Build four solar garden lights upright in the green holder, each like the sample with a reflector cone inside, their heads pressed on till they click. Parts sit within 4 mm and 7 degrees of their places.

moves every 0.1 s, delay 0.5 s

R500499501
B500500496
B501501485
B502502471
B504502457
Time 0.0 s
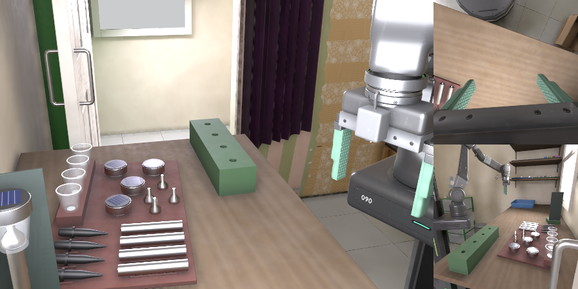C523 R551572376500600500561500421110e600465437

B505503445
R500500501 B505503436
B505504430
B505504427
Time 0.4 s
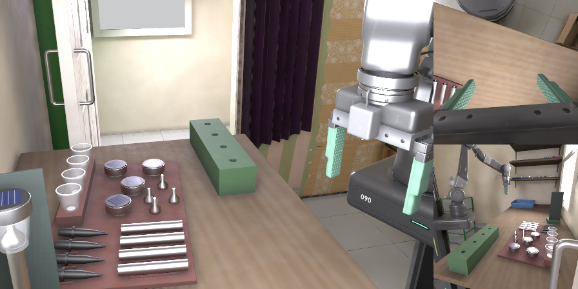C523 R546572379500600500558500418110e598465438

B506504428
B506503432
B505503438
B504503448
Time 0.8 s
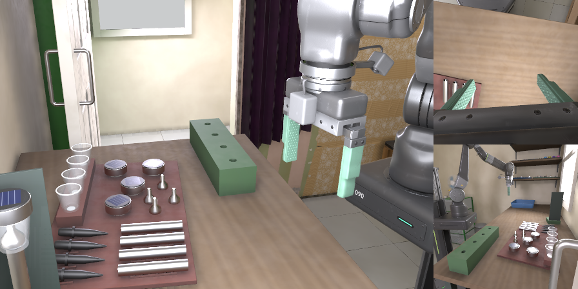C523 R529572393500600500542500409110e591465441

B503502460
B502501474
B501501488
hold
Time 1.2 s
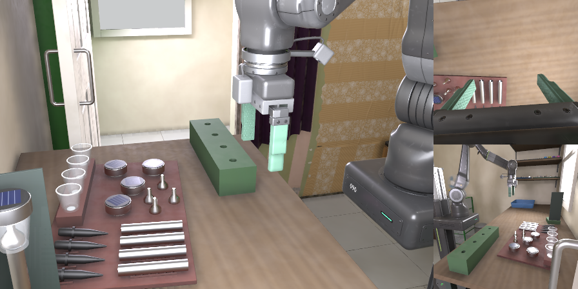C523 R512572412500600500522500403110e583465447

hold
hold
hold
R498500501
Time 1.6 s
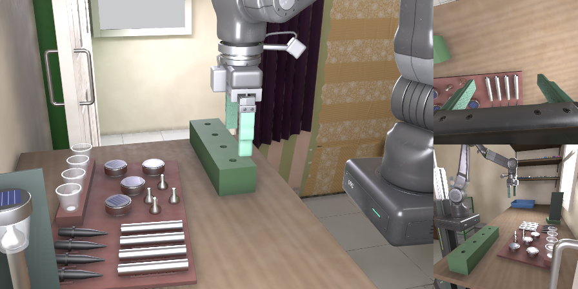C523 R507572421500600500514500401110e581465450

R494501501
R485505502
R476509504
R465514505500500499500
R458518506500500499472
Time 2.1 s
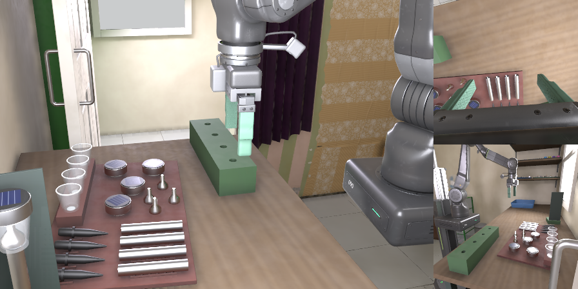C523 R507572421500600500514500401110e580465450

R454522506500500499500
R454522506500500499460
R454523506500500499460
R455523506500500499460
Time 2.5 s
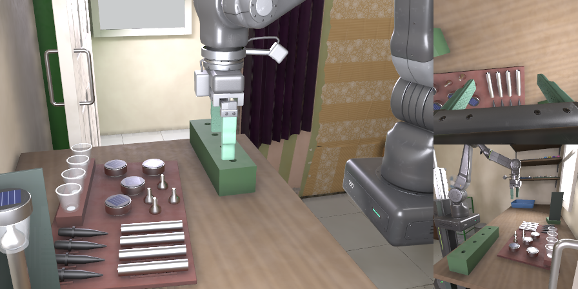C523 R497575422501600500514500401110e571468446

R455523506501500499462
R455523506
R455524506500500500500
R455524506500500499500
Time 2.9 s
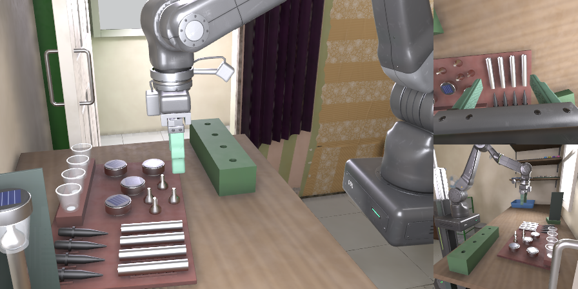C523 R476585425504600500514500401066e552479442

R455525506500500499500
R456526506
R457526506500500500500
R460526505500500499500
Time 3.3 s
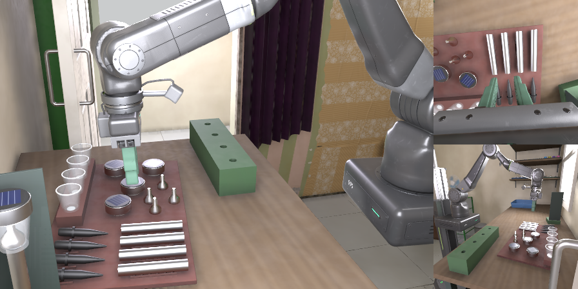C523 R456596427506600501514500401028e534494440

R467524504
R476520504
R487512502
R495506501
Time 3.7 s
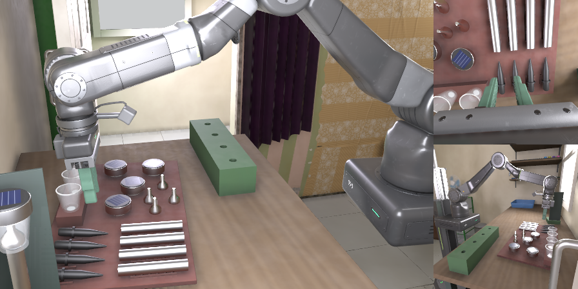C523 R437607430507600501514500401028e519515439

R499502500
hold
hold
hold
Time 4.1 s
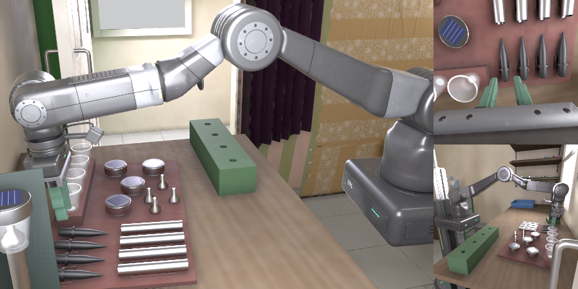C523 R426616431509600501514500401028e510534440

hold
hold
R502498501
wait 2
R501499501
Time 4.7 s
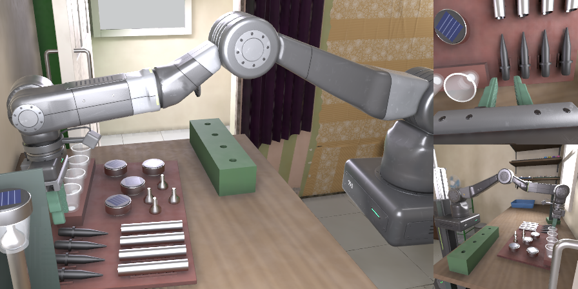C523 R425617431508600501514500401028e510535440

hold
R501500501
R501504501
R502510501
R502517500
R502521500
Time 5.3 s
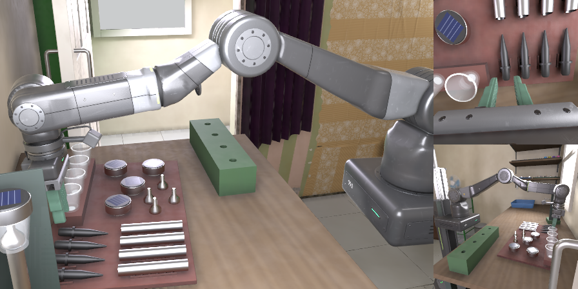C523 R425616431508600501514500401028e510534440

R502518500
R501513500
hold
R501501500
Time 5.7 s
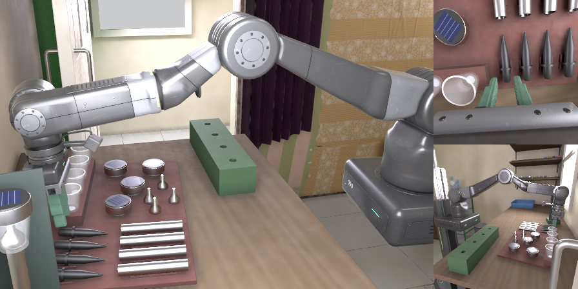C523 R426621432508600501514500401028e510536440

R501499501500500500472
R501499501
hold
hold
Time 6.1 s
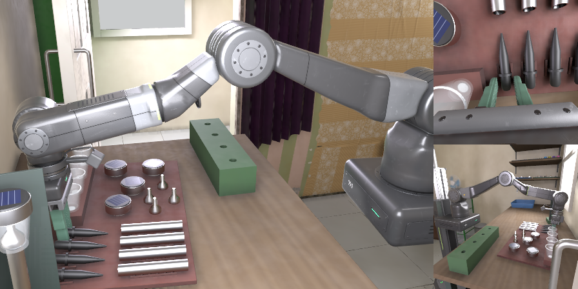C523 R426627431508600501514500401028e509539439

hold
hold
hold
hold
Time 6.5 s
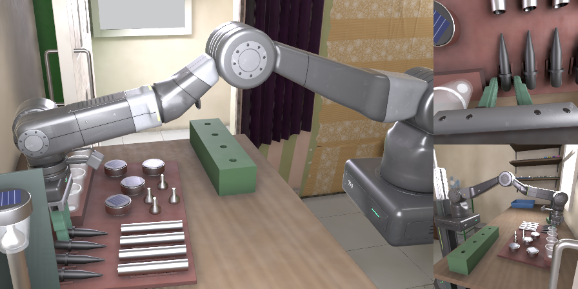C523 R426627432508600501514500401018e509539439

R501496500
R501492500
R502485501
R505479504
R514475511499499502500
R523476519498499503500
R530476527496498506500
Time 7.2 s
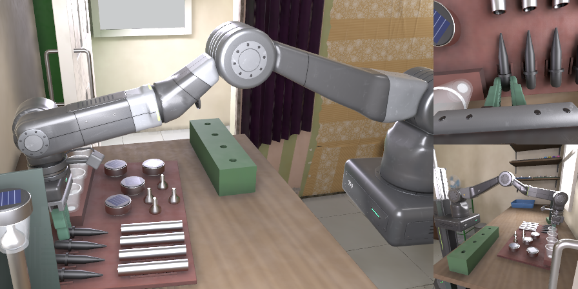C523 R426626431508600501514500401015e509538439

R534479531494497509500
R536479532492496512500
R536481533491496514500
R534482535491496515500
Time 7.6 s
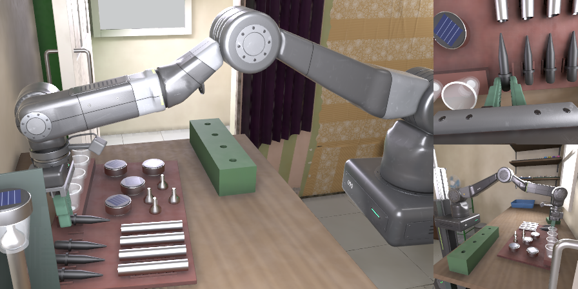C523 R430618434506600500515499401015e514523442

R533482536491497515500
R532483537491498514500
R531483538492498514500
R529484538492499514500
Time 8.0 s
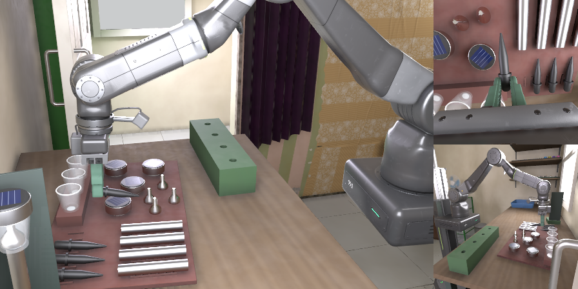C523 R444609447491599490520492402015e529496454

R527485537493499514500
R524487537494500514500
R522487537495500513500
R521487538495501513500
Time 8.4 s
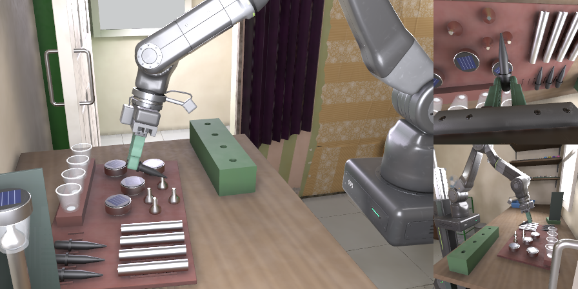C523 R458602463470592477527485405015e544481466

R520487539496501514500
R520487542496502515500
R519487545497502516500
R518488548498502517500
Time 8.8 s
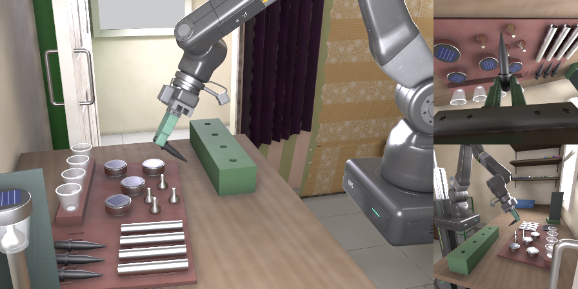C523 R469596479451581468531482407015e555474479

R517488550498503518500
R516489551499504518500
R514490552500504518500
R512492552500503518500
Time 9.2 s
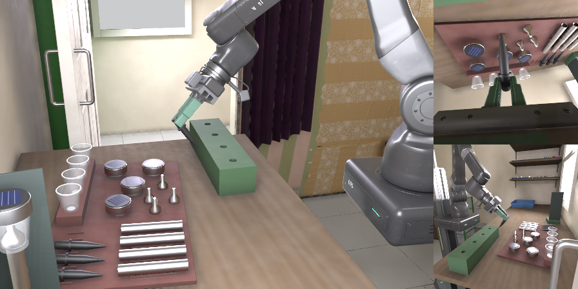C523 R478590497434567465532483407015e562473492

R512495553501503517500
R511499552501503515500
R510503548501503512500
R508510539501502508500
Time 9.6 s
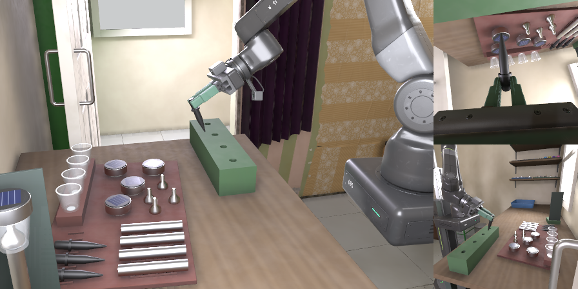C523 R485586519418547468531489406015e567476508

R506514527501501504500
R503513514
R501508504
R500504499500500500500
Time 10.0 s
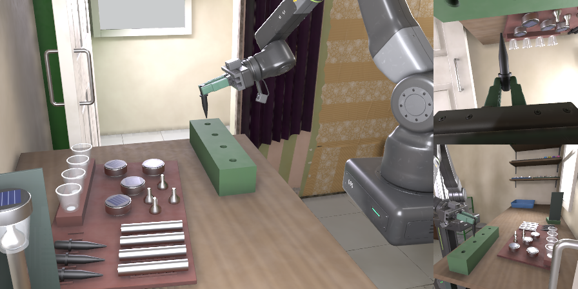C523 R490584542408526472529498404015e569485526

hold
hold
hold
hold
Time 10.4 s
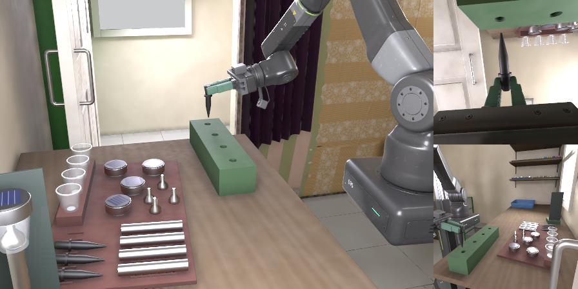C523 R492589553406521473527500404015e569491534

hold
R501499498
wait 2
R500500499
hold
R500501499
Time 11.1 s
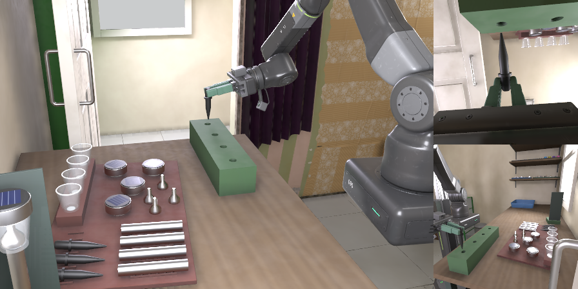C523 R492590553406521473527500404015e569492534

R500506499499500501500
R500513499499500502500
R500520500499500502500
R501524500
R501527499
R501526499
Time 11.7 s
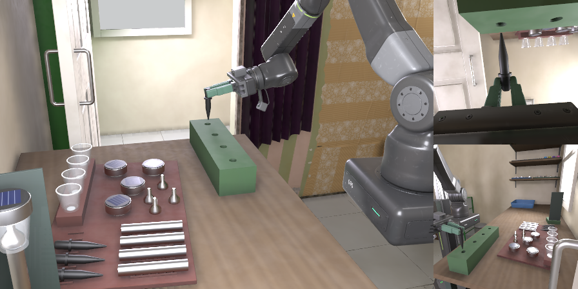C523 R491591552406521473527500404015e568493535

R500522499
R500517499
R500510499
hold
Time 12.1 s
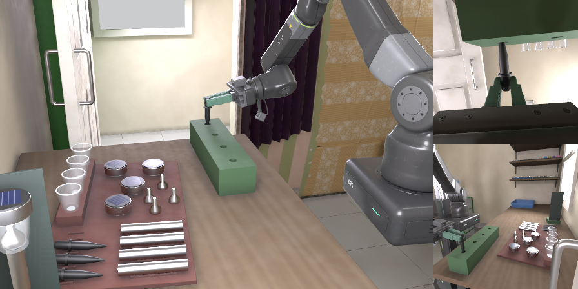C523 R492600552406519473528499404015e565501542

hold
R501499499500500500513
hold
hold
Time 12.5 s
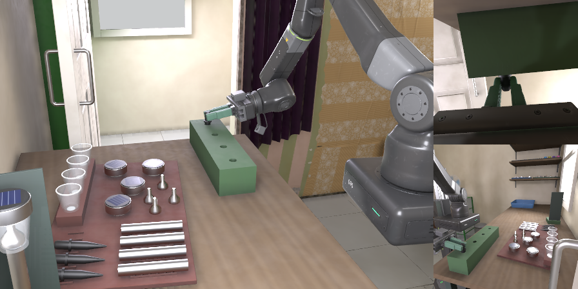C523 R491609552406519473528499404015e563508545

hold
hold
hold
hold
hold
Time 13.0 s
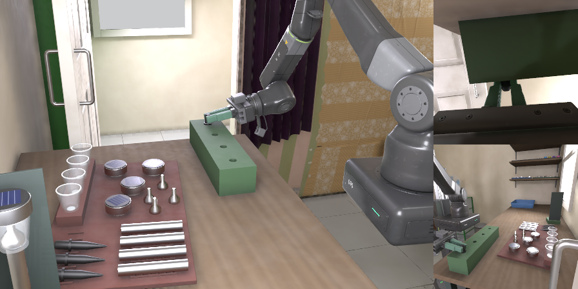C523 R492609552406519473528499404016e563508545

R500497499
R500492499
R500483499
R499475496
R493473484500500498500
R486475471500499496500
R480482460500498492500
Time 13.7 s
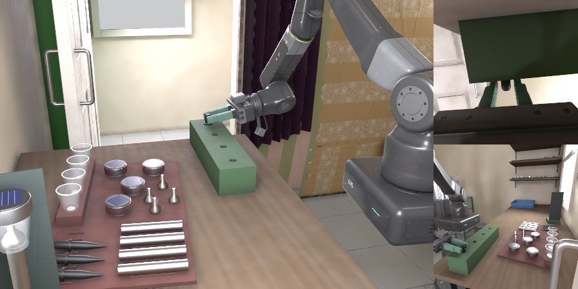C523 R491609552406519473528499404028e563506545

R477490454499498488500
R477495451499497485500
R477498450500496483500
R477501450500496482500
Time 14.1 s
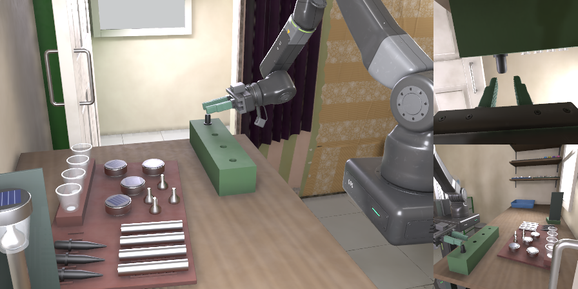C523 R489599548406521473528499404028e563496535

R477502450501496482500
R478503451502496482500
R478504451502497483500
R479505453503497484500
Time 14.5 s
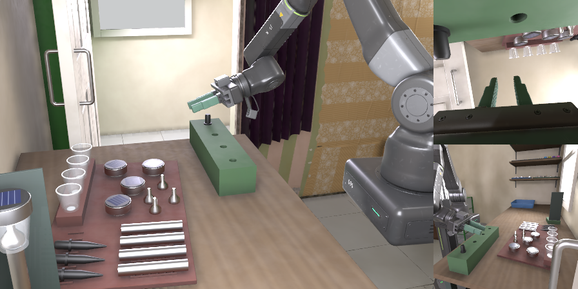C523 R479595528413537469531492405028e558485517

R480505455503497484500
R481505457504498485500
R482505458505499486500
R482506459505499486500
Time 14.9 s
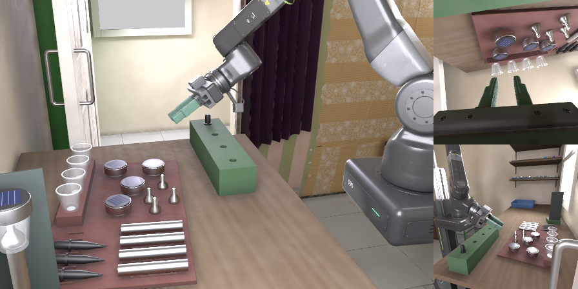C523 R469596507428560465533484407028e552481498

R482506459505500486500
R481508457506501486500
R480508456508501486500
R480509455509501485500
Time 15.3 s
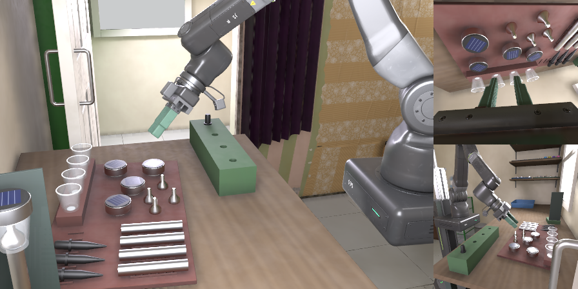C523 R459599488445576465533482407028e545481482

R480509454509502485500
R480510454509503485500
R479510455509503485500
R479511455509504485500
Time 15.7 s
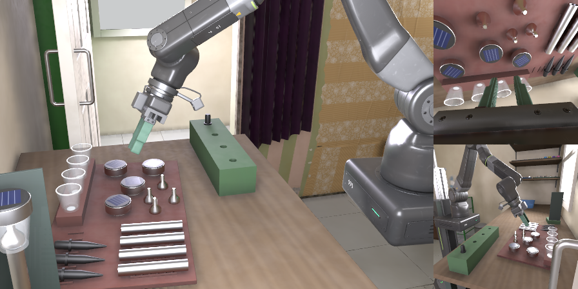C523 R451602470463589472529483406028e537486468

R479512455509505486500
R480514455508504488500
R481515457506503491500
R484516464503502494500
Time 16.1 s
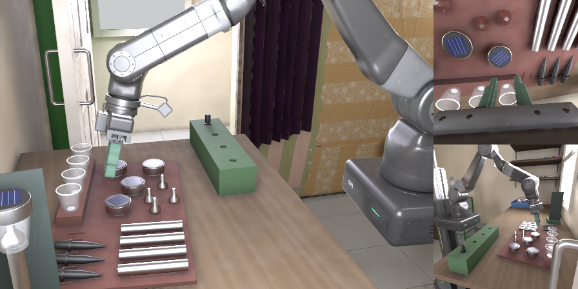C523 R441607450484598486523490403028e526499453

R488516473501501497500
R493512485
R497507494500500500500
hold
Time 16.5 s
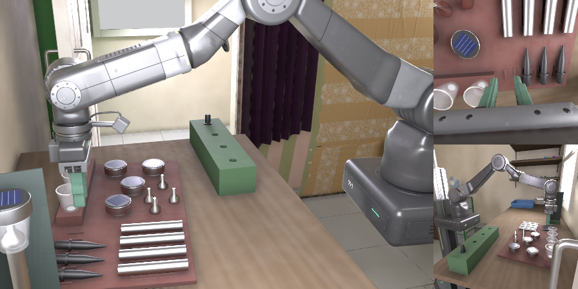C523 R432612431504600499516498401028e515523439

hold
hold
hold
hold
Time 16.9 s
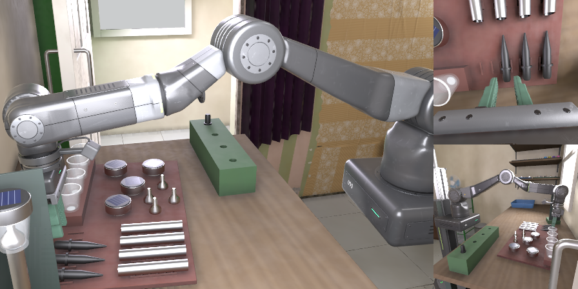C523 R427619421508600501514500401028e511537434

hold
R501499501
R501499502
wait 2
R502499501
hold
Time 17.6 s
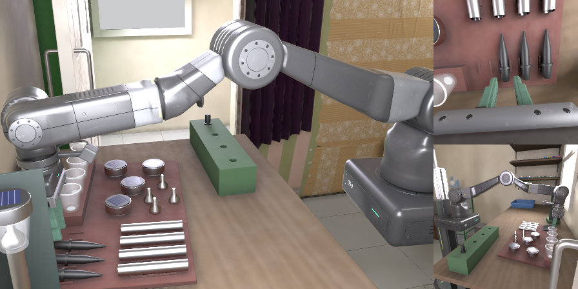C523 R427619421508600501514500401028e511537434

R501501501
R501505500
R502510500
R503515500
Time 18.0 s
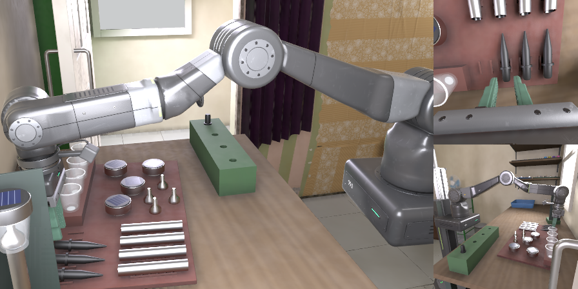C523 R427619421508600501514500401028e511537434

R502516501
R502512500
R501506500
R501502500
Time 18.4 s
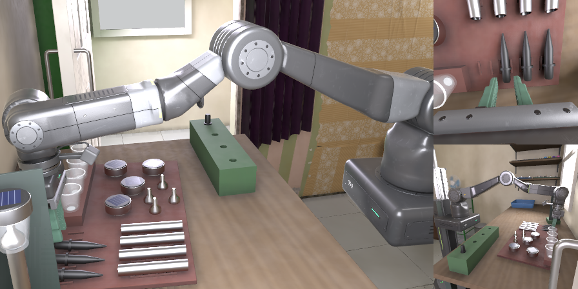C523 R427621421508600501514500401028e511538434

R501500501
R501499501500500500472
hold
hold
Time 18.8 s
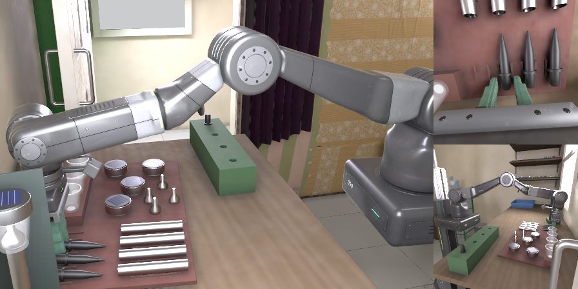C523 R427627421508600501514500401028e510540434

hold
hold
hold
hold
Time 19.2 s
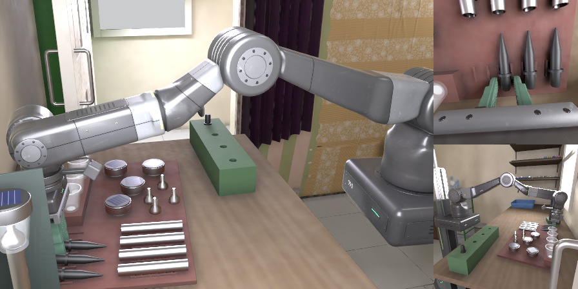C523 R427627421509600501514500401028e510540434

hold
R501496501
R501492501
R502484502
R505478506500500501500
R511474517498499502500
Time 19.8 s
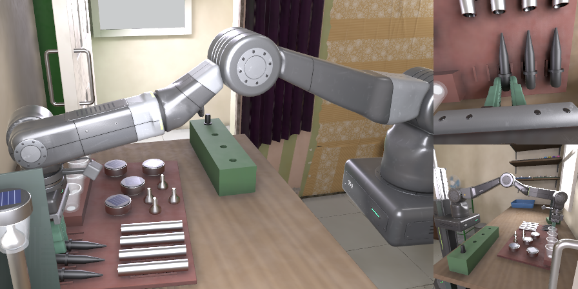C523 R427627421509600501514500401015e510540434

R518475528497498504500
R523477536494496508500
R526480539492495511500
R527481540490495513500
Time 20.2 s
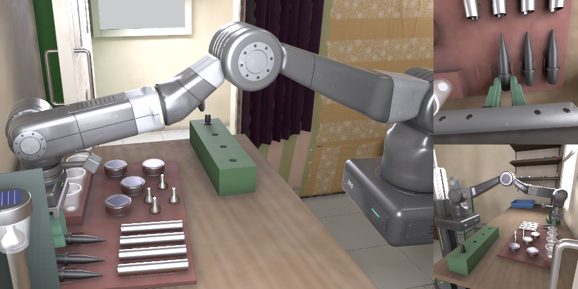C523 R428621422508600501514500401015e511535434

R526483540489495514500
R526484541489495515500
R526485541490496515500
R526485541490497515500
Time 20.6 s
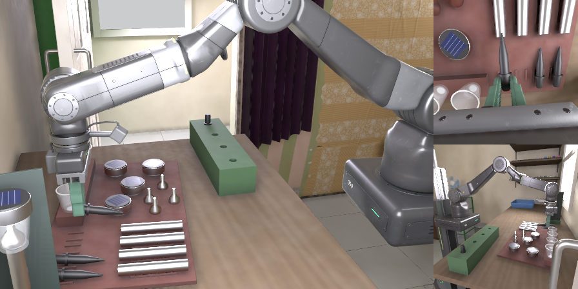C523 R437612436497600493520494402015e521509445

R526485540490497515500
R525486539491498515500
R523487537493499514500
R522489535494499514500
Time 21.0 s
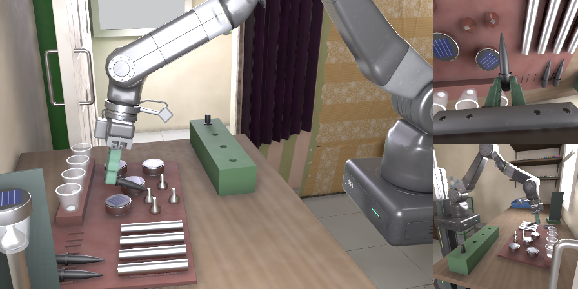C523 R448605453476594476529484406015e534490460

R522489534494500514500
R522489535495500515500
R523488536495500515500
R524488538495501516500
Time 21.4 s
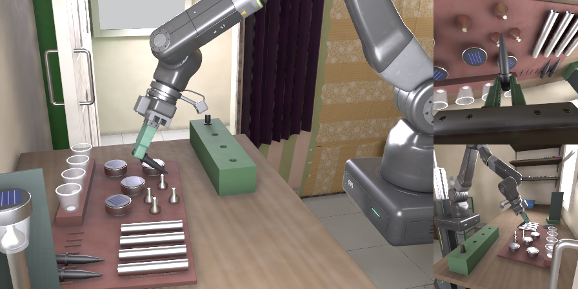C523 R459599470456582464536479409015e544481474

R525488541496502517500
R526488543497502519500
R527489543498502519500
R527490543499502519500
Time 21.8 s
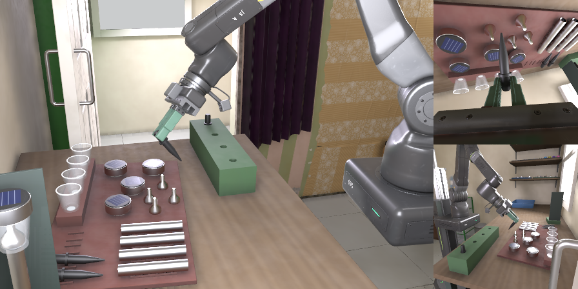C523 R468595486439568459540481410015e552477487

R527491543499502519500
R528493544500502518500
R529496543500502515500
R525501537500501510500
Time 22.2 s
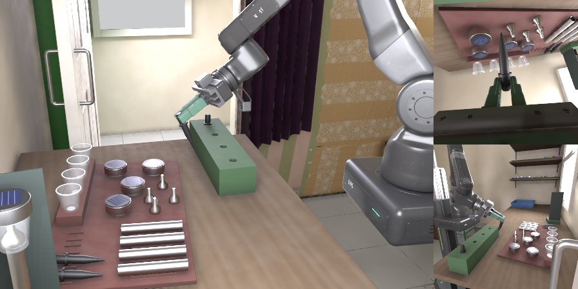C523 R479590504422547458541487410015e559478503

R520505528500500506500
R512506516
R505506506
hold
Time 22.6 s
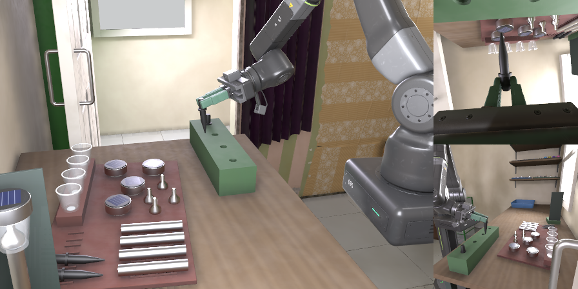C523 R491587524412526461540498408015e565484521

R500501500
hold
hold
hold
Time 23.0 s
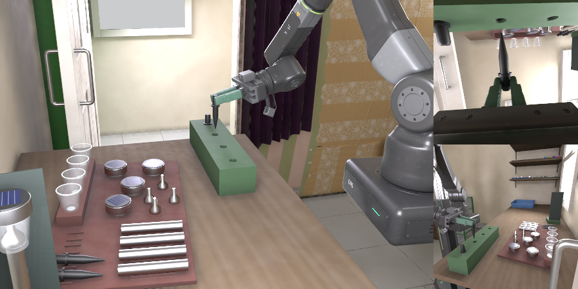C523 R497590532410521461540500408015e568488529

hold
R500500498
R500500497
hold
R501499498
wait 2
